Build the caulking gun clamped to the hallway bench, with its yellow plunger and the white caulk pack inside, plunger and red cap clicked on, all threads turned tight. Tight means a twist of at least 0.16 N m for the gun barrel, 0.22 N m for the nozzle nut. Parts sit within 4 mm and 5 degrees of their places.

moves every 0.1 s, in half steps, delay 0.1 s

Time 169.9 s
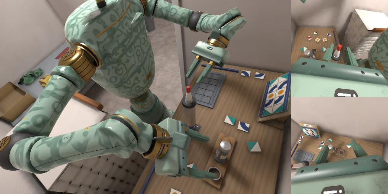C550 R517596275575566492490499400072e404568278 L522602343434552445436500577038e545601438

L533438528
L521454519e511472504
L514470512e504484500
L506486506
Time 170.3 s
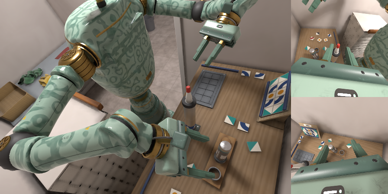C550 R517596275575566492490499400072e404568278 L529589349434552445436500577038e549593441

hold
hold
hold
hold
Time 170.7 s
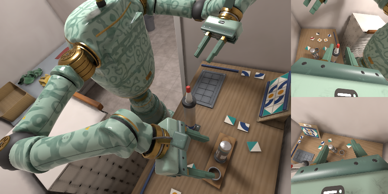C550 R517596275575566492490499400072e404567278 L530587350434551445437500577038e549592441

hold
hold
hold
hold
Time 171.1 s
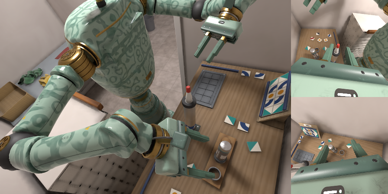C550 R517596275575566492490499400072e404567278 L530587350434551446437500577038e549592441

hold
hold
hold
hold
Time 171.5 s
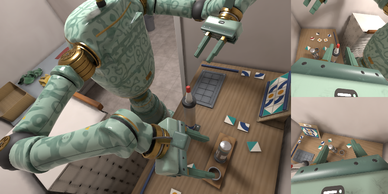C550 R517596275575566492490499400072e404567278 L530587350434551446437500577038e549592441

done
